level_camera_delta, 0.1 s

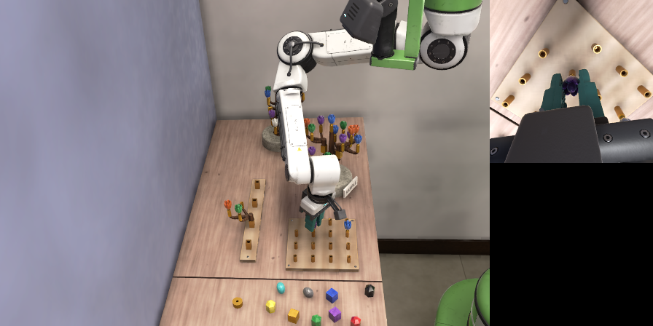R 93 1085 1128, -13 98 15, 72 0 69, 20. Base. Camera 1149, -6 60 80, 100 10 0

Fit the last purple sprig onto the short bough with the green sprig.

R499479500500500500480 B500500500
